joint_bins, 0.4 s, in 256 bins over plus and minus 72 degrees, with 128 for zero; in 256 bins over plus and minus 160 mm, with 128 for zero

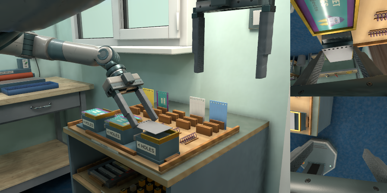R joints 120 46 -107 114 -69 87 -115, 529 -233 290, 0 0 -100, 0 -100 0, 128. L joints 80 46 -94 110 105 -44 142, 560 59 106, -1 -69 -72, 100 -1 0, 74. Torso joints 709. Base. Camera 42 -500 360, 67 71 -23, 72 -69 -3

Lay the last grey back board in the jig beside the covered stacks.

128 128 128 128 128 128 128 255 128 125 127 127 125 127 131 143 128 128 128 128
